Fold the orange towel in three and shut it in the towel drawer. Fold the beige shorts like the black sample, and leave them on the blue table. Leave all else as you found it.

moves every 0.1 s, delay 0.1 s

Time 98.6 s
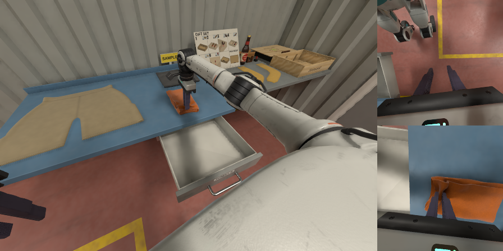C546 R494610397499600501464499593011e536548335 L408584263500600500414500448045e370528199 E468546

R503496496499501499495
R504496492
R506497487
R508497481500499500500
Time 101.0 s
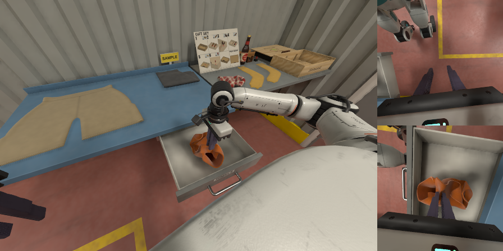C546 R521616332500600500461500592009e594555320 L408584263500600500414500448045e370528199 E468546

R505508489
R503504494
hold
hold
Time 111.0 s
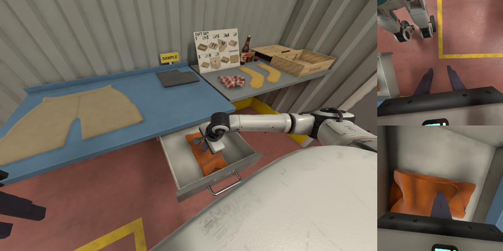C546 R516638346489597523460474588000e596562315 L408584263500600500414500448045e370528199 E468546

R497497506
R498495504
R497496507
R495499512
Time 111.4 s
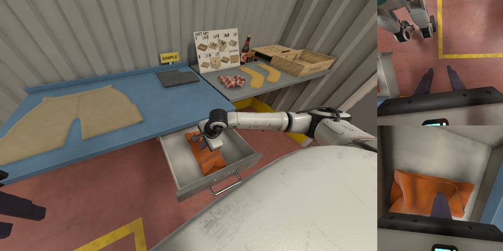C546 R515637348489597523460474588000e595563316 L408584263500600500414500448045e370528199 E468546

R493500514501500500500
R492499515502500501500
R491497515503500502500
R490496514504500502500
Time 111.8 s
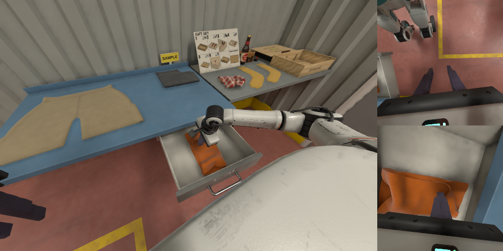C546 R512637355489596525461472588000e592564318 L408584263500600500414500448045e370528199 E468546

R489495513506500502500
R488494514507500503500
R487493513506500503500
R487493512506500503500
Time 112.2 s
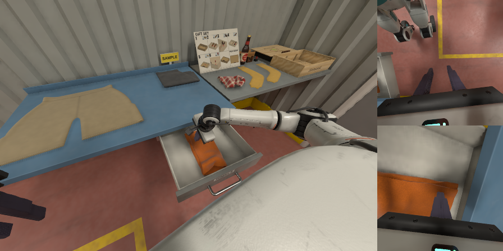C546 R507634360485593533462464585000e590565319 L408584263500600500414500448045e370528199 E468546

R486493512507500503500
R486494511506500503500
R487495509505500502500
R490496507505500502500
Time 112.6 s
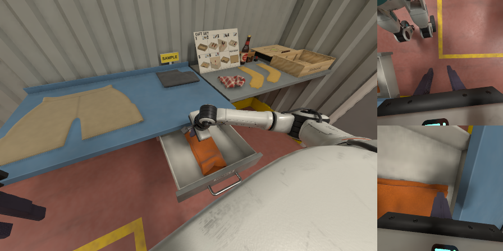C546 R501632365481589541464455581000e587567320 L408584263500600500414500448045e370528199 E468546

R494498503
hold
hold
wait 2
R504496495498500499500
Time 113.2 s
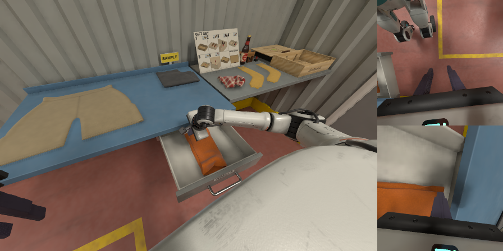C546 R498631367480587544464452580000e585568320 L408584263500600500414500448045e370528199 E468546

R508492489496500498500
R513487482494500497500
R517487478492500496500
R512491486494500497500
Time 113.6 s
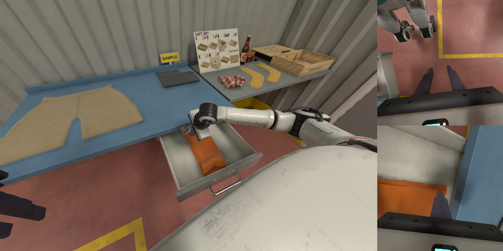C546 R502627362482590539463457582000e587566320 L408584263500600500414500448045e370528199 E468546

R504497495497500499500
hold
hold
R510494487494500497540
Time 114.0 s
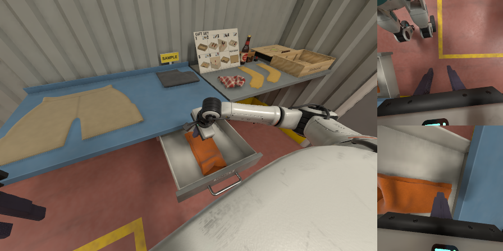C546 R505625358484593534462462585000e589564320 L408584263500600500414500448045e370528199 E468546

R521489473488500494540
R524488467486500494540
R524491467487500494540
R522494469488500494540
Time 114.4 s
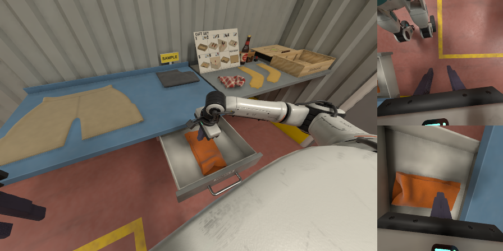C546 R512621349490597521460477589005e592560320 L408584263500600500414500448045e370528199 E468546

R519496471489500495534
R516498475490500496500
R513499479492500497500
R509500485495500498500
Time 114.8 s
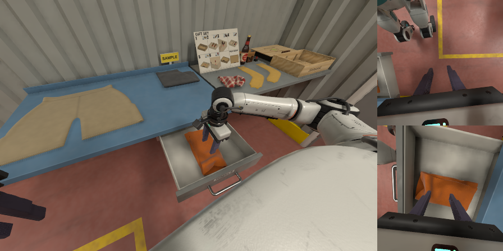C546 R520619336497600505459494591060e596557318 L408584263500600500414500448045e370528199 E468546

R506500490497500498500
R503500495
hold
hold
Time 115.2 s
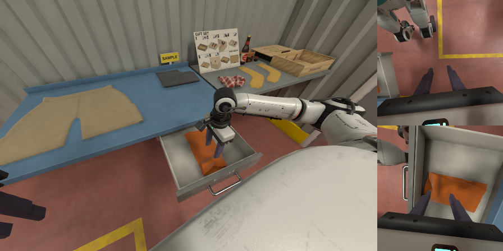C546 R523619331500600500459500591060e597556318 L408584263500600500414500448045e370528199 E468546

R498512503500500500492
R496523507
R495529508500500500492
R495530509
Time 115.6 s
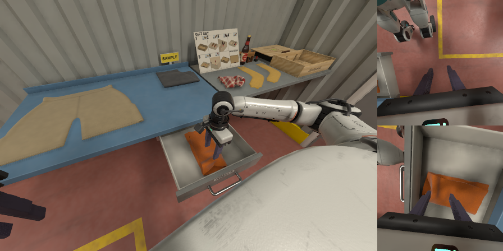C546 R522624333500600500459500591060e596558318 L408584263500600500414500448045e370528199 E468546

R496527506500500500492e495507501
R498521504
R499515503501500501500
R500512501
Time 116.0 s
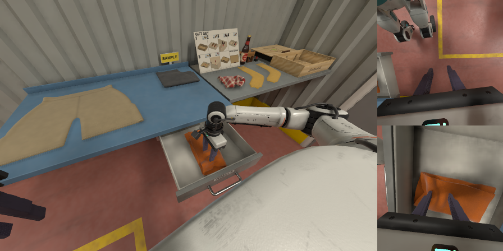C546 R521636336500600499459501591052e593562318 L408584263500600500414500448045e370528199 E468546

R500507500501500500495
hold
hold
hold
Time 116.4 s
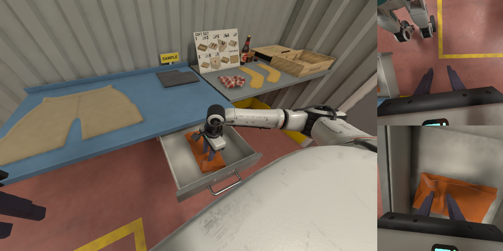C546 R521638336500600500459500591040e593563318 L408584263500600500414500448045e370528199 E468546

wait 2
R500498500500500500508
R499492502
R497493507
R495497511
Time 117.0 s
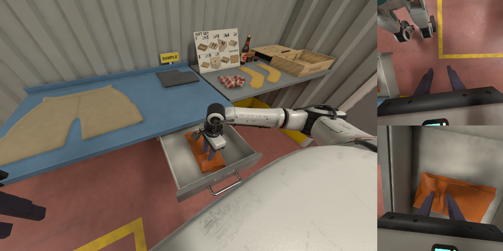C546 R520636336500600500459500591039e593562318 L408584263500600500414500448045e370528199 E468546

R495503511
R497507508
R498508504
R499508501
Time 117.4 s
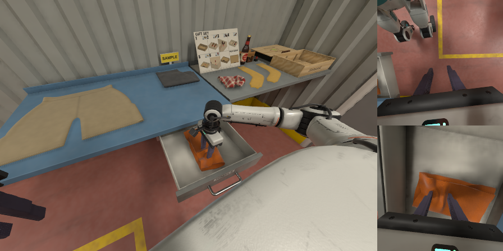C546 R519637340500600500459500591048e590563319 L408583263500600500414500448045e370528199 E468546

R500506500
R500505500
hold
hold
R500494500500500501504
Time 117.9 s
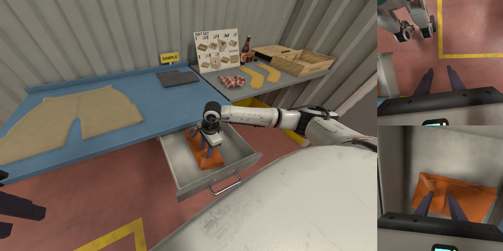C546 R518638341501600500459501591048e590564320 L408584263500600500414500448045e370528199 E468546

R500484500
R500480503
R500481506
R499489512
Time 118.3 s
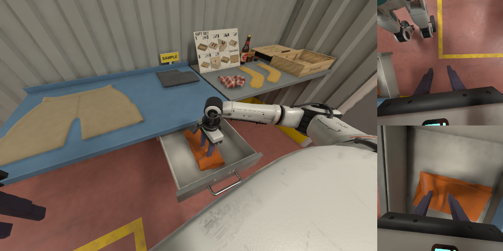C546 R518632341500600500459500591052e591562320 L408583263500600500414500448045e370528199 E468546

R498497516
R498508514
R499515510
R499518504
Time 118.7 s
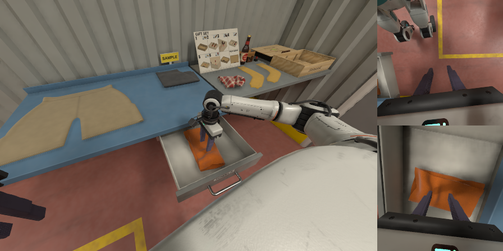C546 R518631347500600499459500591052e589562321 L408583263500600500414500448045e370528199 E468546

R499517501
R501514500
R500509500
R500504500501500500497
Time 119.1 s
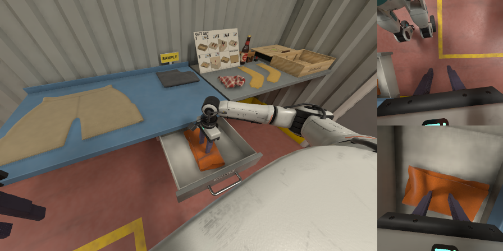C546 R518638348500600499459500591052e587564321 L408583263500600500414500448045e370528199 E468546

R500503500501500500509
hold
hold
hold
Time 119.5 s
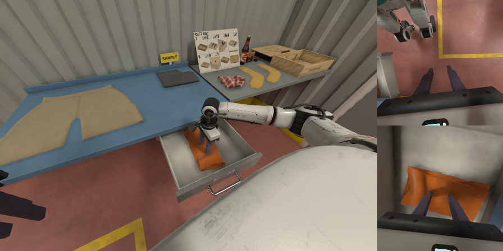C546 R518639348500600500459500591051e587564321 L408584263500600500414500448045e370528199 E468546

hold
hold
R500502500500500500495
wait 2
R500503500500501500495
hold
